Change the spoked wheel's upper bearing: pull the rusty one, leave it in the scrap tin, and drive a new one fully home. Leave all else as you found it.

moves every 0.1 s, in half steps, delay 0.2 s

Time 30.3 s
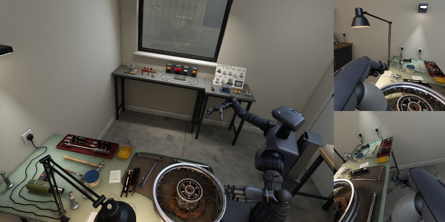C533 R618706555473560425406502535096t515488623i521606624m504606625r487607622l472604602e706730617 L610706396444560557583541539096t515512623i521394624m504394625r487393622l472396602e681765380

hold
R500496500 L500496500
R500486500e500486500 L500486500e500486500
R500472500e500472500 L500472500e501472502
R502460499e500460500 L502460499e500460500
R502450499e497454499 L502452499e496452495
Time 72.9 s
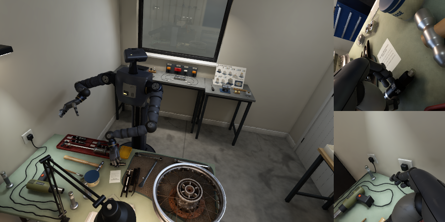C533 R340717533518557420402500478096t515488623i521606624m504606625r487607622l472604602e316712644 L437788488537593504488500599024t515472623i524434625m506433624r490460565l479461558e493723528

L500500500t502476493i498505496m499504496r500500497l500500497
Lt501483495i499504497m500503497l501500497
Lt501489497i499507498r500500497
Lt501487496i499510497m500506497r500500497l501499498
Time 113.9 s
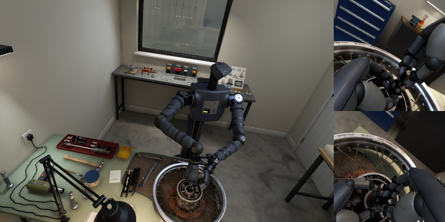C533 R566738425507597525475526407012t514534623i524560624m506562624r490543556l478542551e511685495 L568750426412540474470497595017t516468623i523436626m507437624r490458556l478459551e663725515

R497500503500596500500
R499500503500596500500
R499500504502596499500e549500482
R499500504502596499500
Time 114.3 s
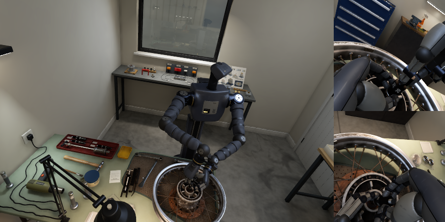C533 R565738425522597513419526448012t515534623i524560624m506562624r490543556l478542551e519686492 L568750426412540474470497595017t515469623i523436626m507437624r490458556l478459551e663725515

R499500504500590500500
R501500504500578500500
R501500504502564499500
R501500504502544499500t506529487i498489496m499484493
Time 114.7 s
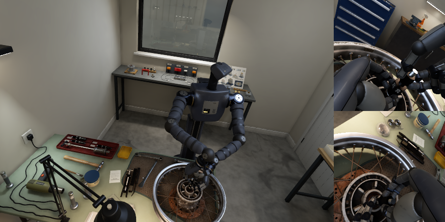C533 R565738425526597498404526506012t515534623i524560624m506562624r490543556l478542551e529687488 L568750426412540474470497596017t515469623i523436626m507437624r490458556l478459551e663725515

R501500504500526500500t509533484i497488495m498481491
Rt511536481i497487494m498479489
Rt512535482i497488495m499479490
Rm501481491
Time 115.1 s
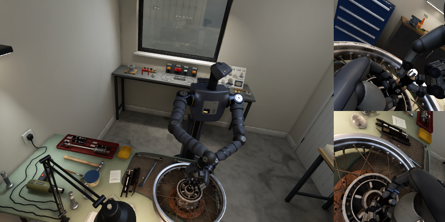C533 R565738425523597489412526540011t511535623i523558624m505563624r490543556l478542551e534688487 L568750426412540474471497596017t515469623i523436626m507437624r490458556l478459551e663725515

Rt508533483m501484493
R500500500t506531484m499485493
Rt505517493i498495498m501494497r500499502l501498502
Rt503496500i499507500m501505500r500498506l501497504
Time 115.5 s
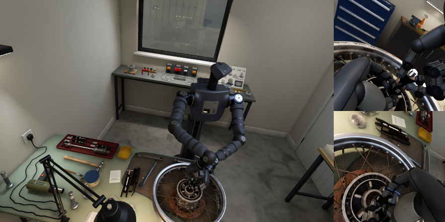C533 R566738425523597489412526540010t513536623i525560624m505561624r490543556l478542551e534688487 L568750426412540474470497596017t515469623i523436626m507437624r490458556l478459551e663725515

Rt503486501i500512501m501511501r500498509l501498507
Rt503484502i499513502m501511502
Rt501486501i499510501m501509501r500499505
Rt500495501i499503501m501503501r500500502l500500502
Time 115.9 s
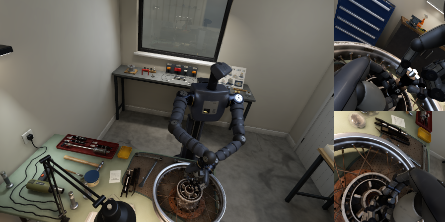C533 R566738426523597489412526541025t515528623i524568625m506568624r490541563l478539556e534688487 L568750426412540474470498596017t515469623i523436626m507437624r490458556l478459551e663725515

Ri500499500
R500496500t500502500m500499500
R500488500
R500476500e499480496 Lt503481494i499509497m499511495
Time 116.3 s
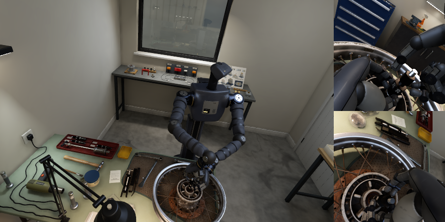C533 R566738426524597489412526540039t515520625i524573626m507574626r490540566l478539559e534688487 L568750426412540474470497595017t515469623i523436626m507437624r490458556l478459551e663725515

R500460500e497468497 Lt500497499i500502499m500502499
R496448501500498500500e491458499 Lt500501500i500499500m500499500
R488440508501492502500e478448503 Lt500502500i500497500m500497500
R476440516501482502500e459442509 L503502501t500503500i499496500m500496500e500500500
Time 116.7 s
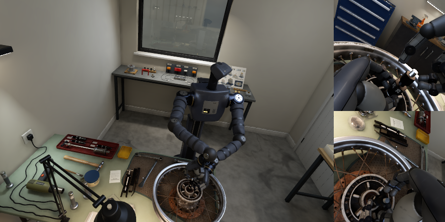C533 R566733426524597489412526540037t515521624i524573626m506573625r490541566l478539559e533684487 L568750426412540474470497595018t515469623i523436626m507437624r490458556l478459551e663725515

R463450527499470503500e437444519 L507498502t500506500i500494500m500493501r500501501l500501501e510502499
R449462538499460504500e420446531 L515492506t500515500i500487500m500485501r500503503l501502503
R436470549500450506500e409444543 L526486508t500514501i501488500m499488501r500502506l500502505
R432476554500444506500e408438554 L537480511l500501503
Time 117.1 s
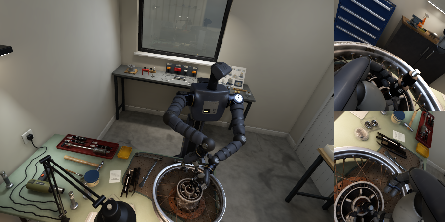C533 R559720430523597492406524524037t515521624i524573626m506573625r490541566l478539559e524672489 L569751427412540474470497595029t515475624i523430626m507431624r490458557l478459552e664725515

R430480557500444506500e409448564 L547478516m499497501r500500503l500500502
R430480557500444506500e413472567 L552474518t500501500m500499500r500500502l501500502
R430480557501444508500e416494570 L554470524m500499500r500500502
R435480553501446508500e420504575 L553464533r500500502
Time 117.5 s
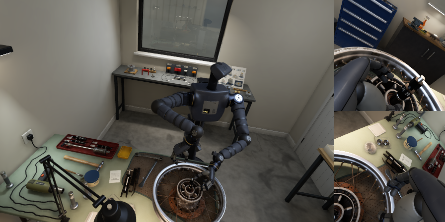C533 R544715443520598501403519483037t515521624i524573626m506573625r490541566l478539559e504660501 L578746429412540474470497595052t515487624i524420626m506420625r490460562l478461556e673724515

R444484546502454506500e434510568 L554458543r500500502l500500502
R457488535501464504500e451512556 L554452554r500500502
R472490524499474503500 L554446560l500500502
R484494514499484503500 L553444565
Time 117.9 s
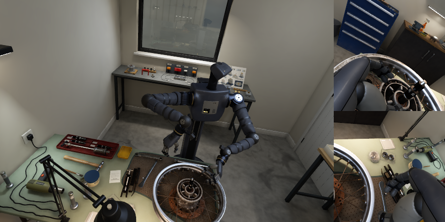C533 R530711454513599508416515448037t515521624i524573626m506573625r490541566l478539559e487660517 L590738438412540473470497595052t515487624i524419626m506420625r490460565l478461558e689722519

L553444565
L550448561e564470529
L544454555
L533462544
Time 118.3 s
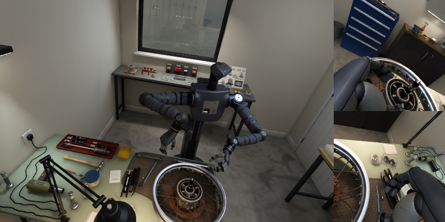C533 R527710457511599508421514440037t515521624i524573626m506573625r490541566l478539559e482662523 L602725452412540473470497595052t515487624i524419626m506420625r490460566l478461559e705718525

L522474528
L512486517
hold
hold
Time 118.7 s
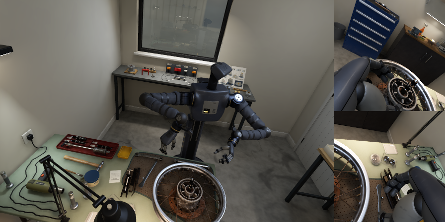C533 R527710457511599508421514440037t515521624i524573626m506573625r490541566l478539559e482662523 L609718460412540474470497595052t515487624i524419626m506420625r490460566l478461559e714713530

L500500500
hold
B500500498
B500500490
B500500476
